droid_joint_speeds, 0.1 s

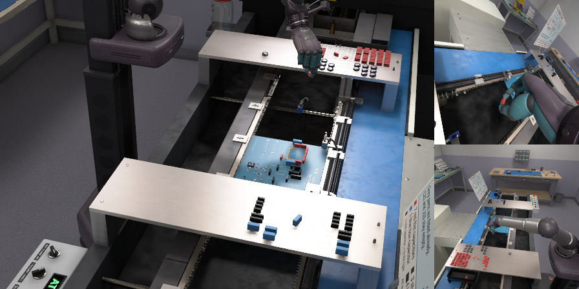R joints -33 49 -59 88 23 33 32, 641 -118 301, 2 -2 -100, 62 -78 2, 5, tips 16 32 125, 16 61 126, 7 44 67, -10 42 58, -22 40 53. Torso joints 745. Base. Camera 823 -1840 1196, -22 79 -57, 96 27 1

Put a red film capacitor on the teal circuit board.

[0.39, 0.38, -0.16, -0.39, 0.10, 0.33, 0.53, 1.00, 0.000, 0.000, 0.000, 0.000, 0.000, 0.000, 0.000, 0.000, 0.000, 0.000, 0.000, 0.000, 0.000, 0.000, 0.000, 0.000, 0.000, 0.000, 0.00]
